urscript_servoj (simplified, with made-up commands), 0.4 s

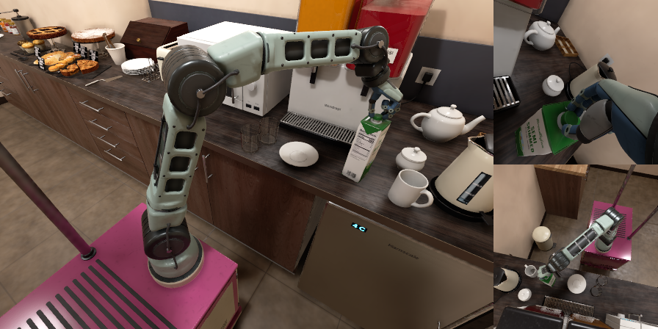R joints 35 14 0 79 -19 55 34, 785 -487 1095, 1 0 -100, 46 -89 0, 20, tips 12 23 104, 20 55 105, 5 56 105, -8 33 49, -18 33 44. Camera 52 -503 1462, 62 40 -67, 55 -84 0
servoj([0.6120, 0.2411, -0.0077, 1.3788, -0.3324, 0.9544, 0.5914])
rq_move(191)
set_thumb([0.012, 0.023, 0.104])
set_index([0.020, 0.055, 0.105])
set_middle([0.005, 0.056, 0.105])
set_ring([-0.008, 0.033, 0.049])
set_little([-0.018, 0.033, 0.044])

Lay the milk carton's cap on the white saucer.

servoj([0.6123, 0.2423, -0.0073, 1.3478, -0.3262, 0.9817, 0.5804])
rq_move(237)
set_thumb([0.014, 0.037, 0.100])
set_index([0.019, 0.047, 0.103])
set_middle([0.005, 0.048, 0.102])
set_ring([-0.008, 0.034, 0.048])
set_little([-0.018, 0.034, 0.044])
